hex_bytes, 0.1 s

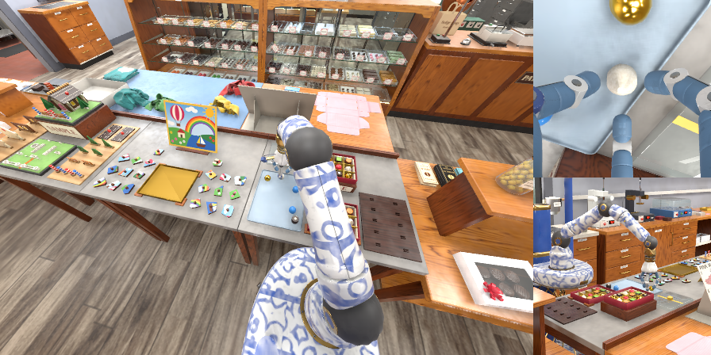R 73 674 547, 0 100 0, 23 0 97, 42, tips 0 -29 146, 25 15 147, -25 14 147. Base. Camera 713, 0 80 61, 100 0 0

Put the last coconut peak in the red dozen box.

802801862800800800C9B8008418007C67DF8008207ED800800800800
